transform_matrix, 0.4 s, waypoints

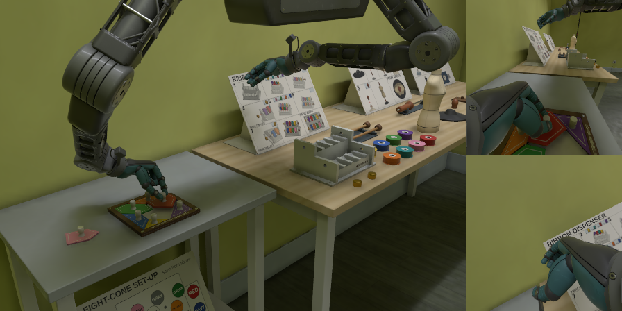R 340 -143 275, 37 76 -54, 90 -44 0, 50, tips 15 14 124, 21 79 125, 4 79 126, -12 80 122. L 216 276 41, -44 -34 -83, -52 85 -8, 3, tips 16 -34 124, 16 -59 126, 7 -46 63, -10 -43 56. Base. Camera -777 756 580, 75 -55 -37, -60 -80 -2
right matrix: 0.233 0.899 0.372 0.340 0.484 -0.439 0.757 -0.143 0.844 0.004 -0.537 0.275; gripper: 0.050; thumb: 0.015 0.014 0.124; index: 0.021 0.079 0.125; middle: 0.004 0.079 0.126; ring: -0.012 0.080 0.122
left matrix: -0.731 -0.521 -0.440 0.216 -0.398 0.850 -0.344 0.276 0.554 -0.077 -0.829 0.041; gripper: 0.003; thumb: 0.016 -0.034 0.124; index: 0.016 -0.059 0.126; middle: 0.007 -0.046 0.063; ring: -0.010 -0.043 0.056
base: 0.000 0.000 0.000

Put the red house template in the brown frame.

right matrix: 0.233 0.898 0.372 0.340 0.484 -0.439 0.757 -0.143 0.844 0.003 -0.537 0.275; thumb: 0.015 0.015 0.125; index: 0.021 0.079 0.126
left matrix: -0.731 -0.521 -0.440 0.217 -0.399 0.850 -0.344 0.277 0.553 -0.076 -0.830 0.036; gripper: 0.001; thumb: 0.017 -0.045 0.120; index: 0.017 -0.047 0.122; middle: 0.007 -0.045 0.063; ring: -0.010 -0.042 0.057
